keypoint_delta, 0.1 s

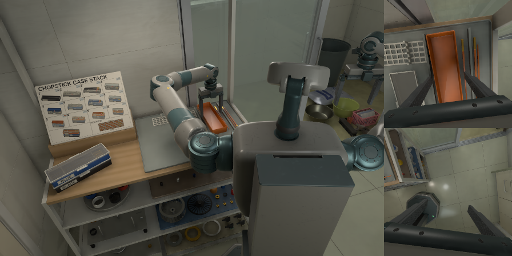R 650 673 988, 0 100 0, 100 0 -8, 128. L 49 893 1285, -1 100 0, 95 1 30, 103. Base. Camera 951, -4 61 79, 100 7 0

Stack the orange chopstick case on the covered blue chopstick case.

R500500500500500500500500500 L499500500499500500499500500 B500500500
